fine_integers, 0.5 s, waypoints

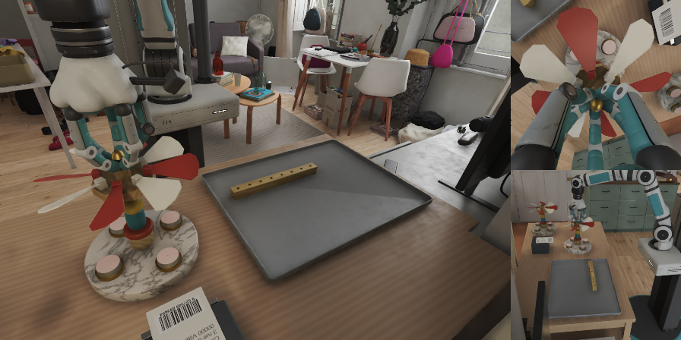R 562 -233 213, 0 0 -100, 5 -100 0, 10, tips 0 -12 145, 12 -5 144, 7 11 145, -9 10 145, -12 -4 145. Base. Camera 959 -258 431, -68 47 -56, 55 83 3
56157,-23277,21250,-31398,-802,-39,967,0,-1226,14451,1201,-471,14437,746,1094,14506,-876,962,14509,-1190,-383,14456,0,0,0

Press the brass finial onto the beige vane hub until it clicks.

56053,-23189,19931,-31388,-799,10,30,0,-317,13913,-201,29,13634,-60,-198,13610,135,-142,13571,110,33,13724,-2,0,0
